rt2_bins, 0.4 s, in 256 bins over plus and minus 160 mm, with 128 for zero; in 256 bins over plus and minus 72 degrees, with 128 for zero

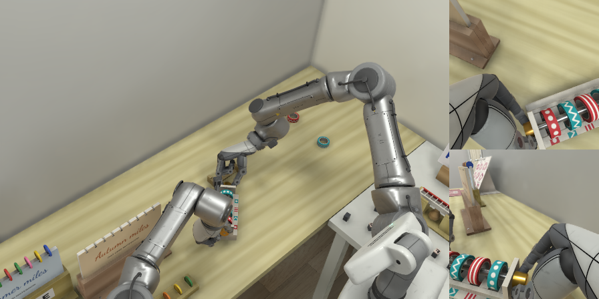R 596 -251 53, -22 54 -81, 87 49 9, 8, tips 16 33 134, 17 65 135, 7 49 67, -11 46 60. L 508 -99 54, -31 -60 -74, -65 -44 63, 8, tips 16 -32 134, 17 -67 135, 7 -47 77, -11 -43 68. Base. Camera 68 688 1321, 35 -60 -72, -82 -56 7

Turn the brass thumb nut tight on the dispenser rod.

0 128 128 128 128 128 128 255 128 128 128 128 128 128 128 128 128 128 128 128 128 128 128 130 126 128 255 127 130 130 127 127 130 128 128 125 128 128 125 128 128 128
